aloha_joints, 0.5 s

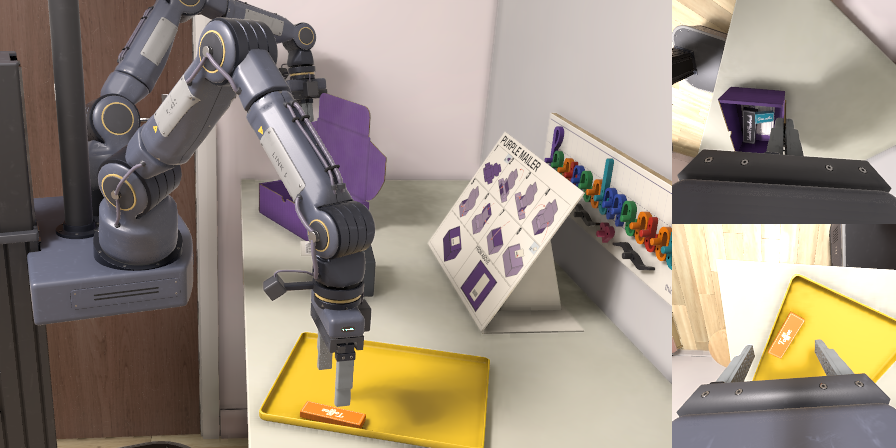R joints 45 29 -28 84 7 51 -65, 249 -644 922, 0 0 -100, 13 99 0, 87. L joints 12 35 2 70 -6 72 -89, 556 304 1038, 4 -26 -97, 98 20 -1, 2. Torso joints 551. Base. Camera -141 -1544 1518, 37 86 -35, 93 -38 4
[0.215, 0.611, 0.026, 1.214, -0.102, 1.263, -1.545, 0.02, 0.792, 0.499, -0.493, 1.471, 0.129, 0.897, -1.131, 0.79, 0.551, 0.000, 0.000, 0.000]

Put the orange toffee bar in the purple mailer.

[0.214, 0.611, 0.025, 1.214, -0.104, 1.263, -1.544, 0.03, 0.852, 0.491, -0.402, 1.480, 0.071, 0.876, -1.457, 0.89, 0.551, 0.000, 0.000, 0.000]
